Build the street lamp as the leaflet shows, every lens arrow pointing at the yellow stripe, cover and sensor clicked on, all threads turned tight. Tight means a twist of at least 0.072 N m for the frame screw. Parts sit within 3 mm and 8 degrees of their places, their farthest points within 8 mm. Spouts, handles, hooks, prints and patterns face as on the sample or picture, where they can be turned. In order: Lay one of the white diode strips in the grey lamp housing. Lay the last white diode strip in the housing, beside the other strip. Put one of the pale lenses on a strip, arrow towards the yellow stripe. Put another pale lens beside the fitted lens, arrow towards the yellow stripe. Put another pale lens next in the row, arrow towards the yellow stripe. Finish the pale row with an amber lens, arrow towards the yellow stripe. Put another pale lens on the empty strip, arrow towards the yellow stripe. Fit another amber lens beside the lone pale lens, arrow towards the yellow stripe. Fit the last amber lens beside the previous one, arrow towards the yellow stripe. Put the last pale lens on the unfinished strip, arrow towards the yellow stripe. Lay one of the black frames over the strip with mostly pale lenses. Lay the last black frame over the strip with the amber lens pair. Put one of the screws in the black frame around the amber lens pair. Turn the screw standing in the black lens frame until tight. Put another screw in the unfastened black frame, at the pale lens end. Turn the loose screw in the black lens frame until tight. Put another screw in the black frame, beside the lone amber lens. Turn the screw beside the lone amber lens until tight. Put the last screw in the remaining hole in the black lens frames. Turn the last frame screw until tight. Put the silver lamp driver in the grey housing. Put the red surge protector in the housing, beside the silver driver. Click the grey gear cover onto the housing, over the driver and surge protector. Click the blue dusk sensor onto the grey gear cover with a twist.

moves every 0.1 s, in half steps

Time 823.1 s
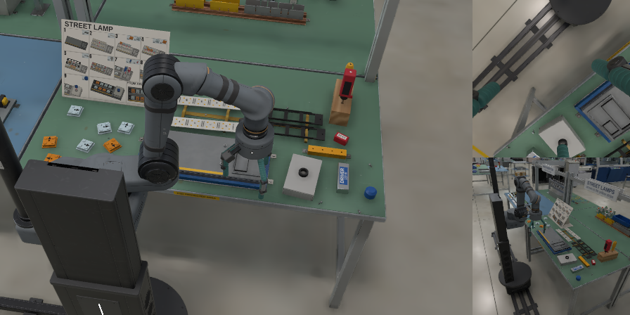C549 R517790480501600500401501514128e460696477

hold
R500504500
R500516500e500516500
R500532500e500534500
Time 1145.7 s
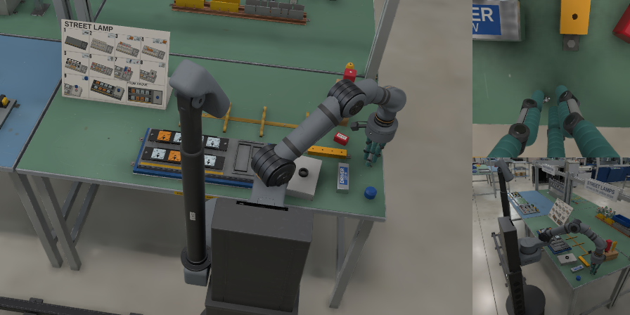C549 R629855556500600500441500581021e584755527

R498510501
R500510500
R500510500
R500508500
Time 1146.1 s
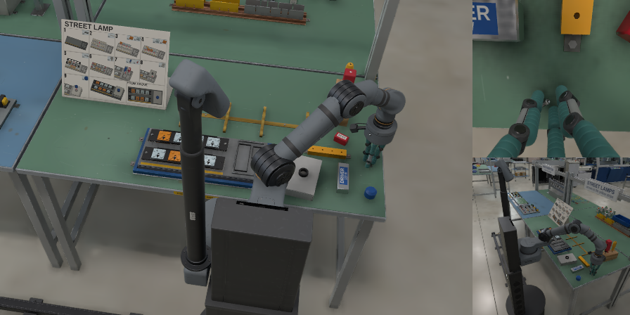C549 R629857556500600500441500581021e585756528

R500506500
R500506500
R500506500
R500500500
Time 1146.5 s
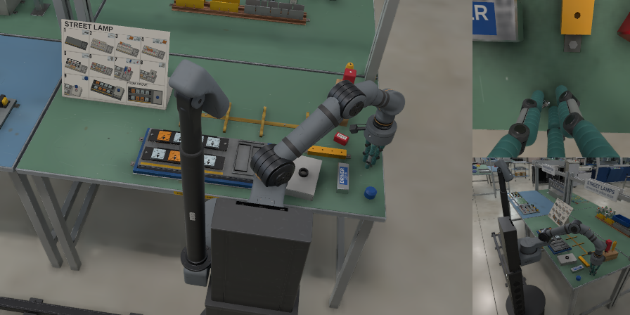C549 R629858556500600500441500581021e585756528

hold
hold
hold
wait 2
R500500500501500502490
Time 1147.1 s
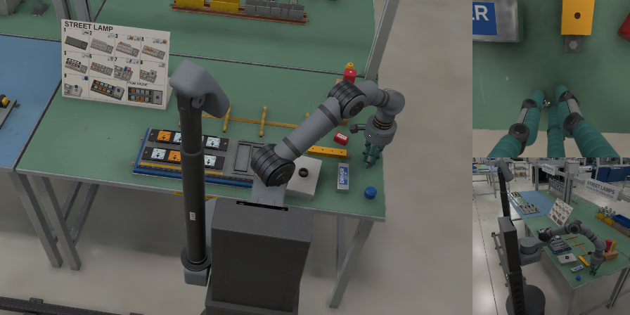C549 R629858556500600500441500581020e585756528

R500498500501500502490
R500498500500500500488
hold
hold
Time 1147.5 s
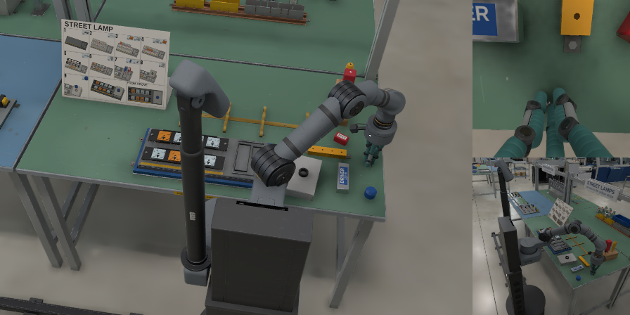C549 R629857556500600500441500581011e585756528

hold
hold
R500496500500500500504
R500476500
R500454500
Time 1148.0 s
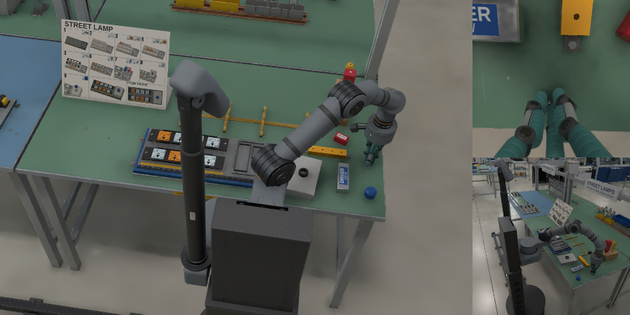C549 R629855556500600500441500581011e584755527

R496430499501498502500
R487420498501498504500
R459428496502494512500
R427446493503488522500
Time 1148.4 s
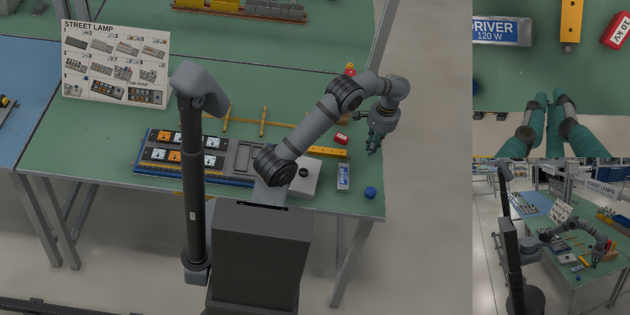C549 R625840555497600501439497580011e581747524

R401470493504484528500
R388490491506482532500
R384500490509480535500
R384500490511480534500
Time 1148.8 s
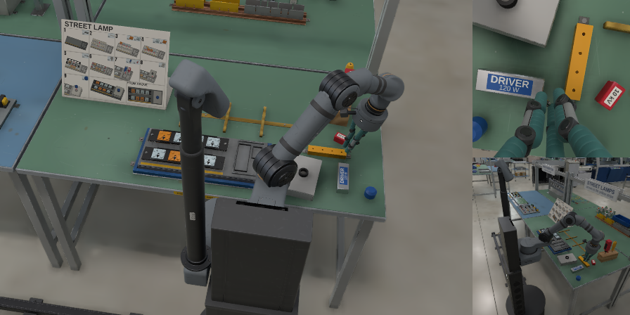C549 R603836553475597504432480570011e575741521

R383498488511482534500
R381498489511482534500
R382498490513482534500
R384498490514482533500
